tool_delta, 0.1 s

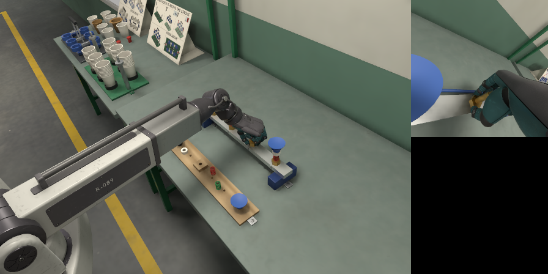R 63 782 771, -2 100 1, 100 2 -4, 20, tips 14 30 122, 24 65 123, 6 64 122, -8 28 65, -17 31 57. Base. Camera 862, -9 69 72, 99 13 0

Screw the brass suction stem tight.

R500501500498500553485t504522491i498487497m500492497r500500498l500500501 B500500500
